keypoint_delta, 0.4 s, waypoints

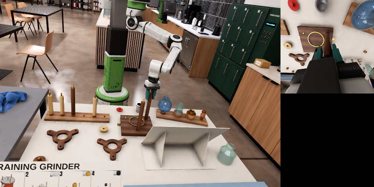R 156 609 1115, 0 100 0, 93 0 37, 34. Base. Camera 818, 7 47 88, 99 -15 0

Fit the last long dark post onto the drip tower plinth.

R497442500493500497508500504 B500500500
